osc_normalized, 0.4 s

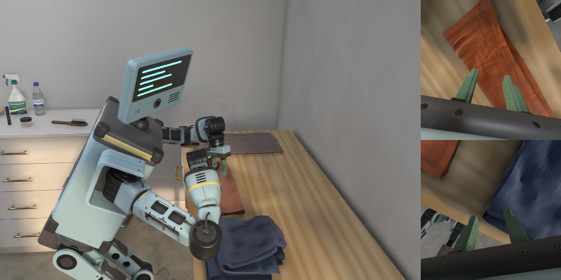R 381 -157 947, 25 3 -97, 66 -73 15, 43. L 449 128 946, 10 -19 -98, -67 72 -21, 43. Base. Camera 221 -1481 1772, 11 92 -38, 99 -11 1

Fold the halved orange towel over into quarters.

[0.000, 0.000, 0.000, 0.000, 0.000, 0.000, 0.21, 0.000, 0.000, 0.000, 0.000, 0.000, 0.000, 0.22, -0.008, -0.079, 0.000]
